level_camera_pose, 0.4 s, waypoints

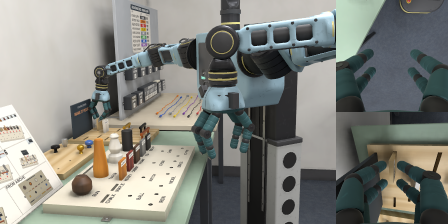R -353 346 1711, -15 99 3, 97 15 -21, 16, tips 19 -16 131, 19 16 131, -19 16 131, -19 -16 131. L 110 224 724, 0 100 0, 92 0 39, 60, tips 18 38 131, 19 -38 131, -19 -38 131, -19 38 131. Base. Camera 1238, -1 19 98, 100 4 0
R412587678485599503597515479016t500500500i500500500m500500500r500500500 L528556431500600500592500539060t500500500i500500500m500500500r500500500 B500500500

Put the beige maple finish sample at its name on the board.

R412591678485599503597516479015 Lt501501500i500499500
